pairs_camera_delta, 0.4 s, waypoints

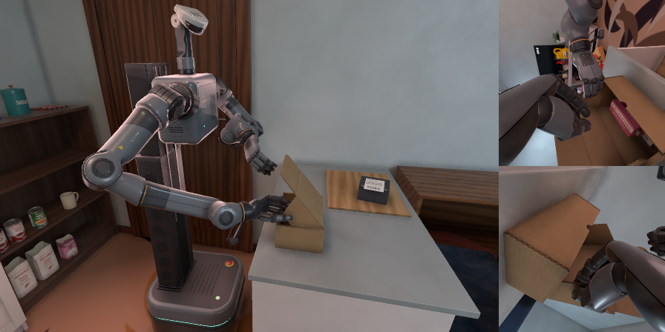R 128 160 865, 97 19 -16, 22 -37 90, 0, tips 17 35 123, 24 48 123, 6 49 124, -13 53 119. L 72 12 979, 76 64 10, 21 -39 89, 0, tips 17 -40 124, 25 -59 125, 6 -52 124, -13 -52 121. Base. Camera 597, -1 -93 -37

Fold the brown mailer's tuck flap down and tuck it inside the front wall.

R: position x=+0 y=+1 z=-1 rotation rx=+0.1 ry=+0.1 rz=+0.0 thumb thumb_x=+2 thumb_y=+24 thumb_z=-9 index index_x=-1 index_y=-14 index_z=-7 middle middle_x=+0 middle_y=-13 middle_z=-8 ring ring_x=+0 ring_y=+0 ring_z=+0 | L: position x=+1 y=-33 z=-43 rotation rx=+2.6 ry=-5.5 rz=+13.7 thumb thumb_x=+0 thumb_y=-4 thumb_z=-1 index index_x=+0 index_y=+7 index_z=+0 middle middle_x=+0 middle_y=+1 middle_z=+0 ring ring_x=+0 ring_y=+0 ring_z=+0 | base forward=+0 left=+0 turn_left=+0.0
